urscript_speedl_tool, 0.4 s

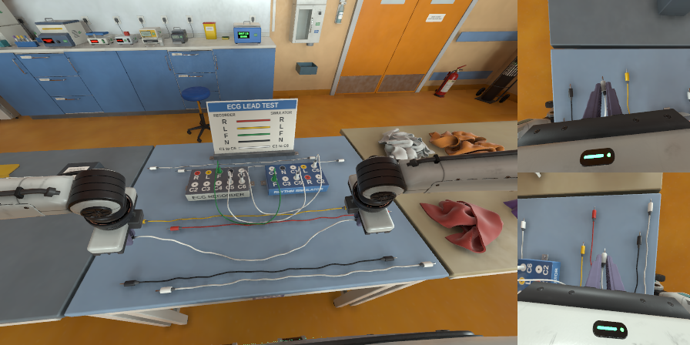R 295 453 253, 35 91 21, 3 21 -98, 11. L -351 454 197, -39 91 12, -15 -19 97, 11. Base. Head -4 46. Camera 535, 0 72 70, 100 0 0

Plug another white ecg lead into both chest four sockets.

speedl(in_tool([-0.085, -0.079, -0.103, 0.20, -0.55, 0.39]), a=5) # right
rq_move(254) # right
speedl(in_tool([-0.083, 0.074, -0.101, -0.22, -0.56, -0.35]), a=5) # left
rq_move(254) # left
set_base([0.000, 0.000, 0.000])
set_head([0.00, 0.00])
